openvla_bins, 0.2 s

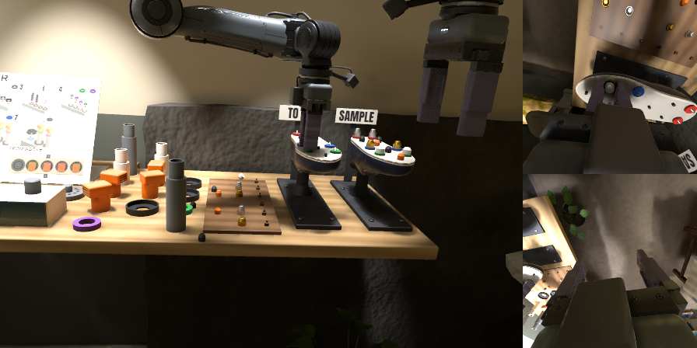R 240 -70 522, -6 96 27, 8 28 -96, 94. L 100 -68 862, -6 96 27, -18 -28 94, 24. Base. Camera 345, 6 -96 -27

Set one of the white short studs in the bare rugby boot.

128 128 128 128 128 128 255 128 128 128 128 128 128 86 128 128 128
